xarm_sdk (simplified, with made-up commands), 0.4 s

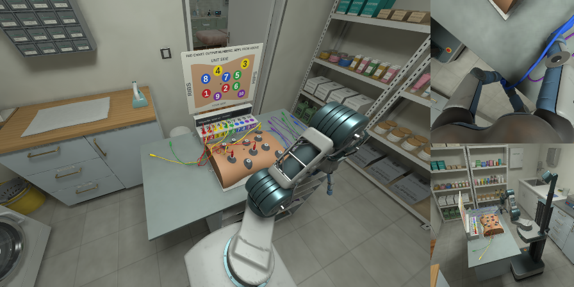R 249 -508 882, 10 0 -99, -1 -100 0, 8, tips 0 -14 157, 111 0 148, 0 13 157, -111 0 148. Base. Camera 14 132 1570, 65 -27 -71, -38 -93 0
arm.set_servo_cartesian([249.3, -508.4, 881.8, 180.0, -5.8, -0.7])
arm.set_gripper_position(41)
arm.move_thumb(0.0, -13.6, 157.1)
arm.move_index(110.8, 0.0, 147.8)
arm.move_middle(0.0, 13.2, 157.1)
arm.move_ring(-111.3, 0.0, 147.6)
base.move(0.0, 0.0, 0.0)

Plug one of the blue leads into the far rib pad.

arm.set_servo_cartesian([256.9, -508.4, 882.7, 179.9, -5.9, -0.2])
arm.set_gripper_position(0)
arm.move_thumb(0.0, -2.7, 151.1)
arm.move_index(111.8, 0.0, 147.8)
arm.move_middle(0.0, -2.8, 148.1)
arm.move_ring(-112.2, 0.0, 147.8)
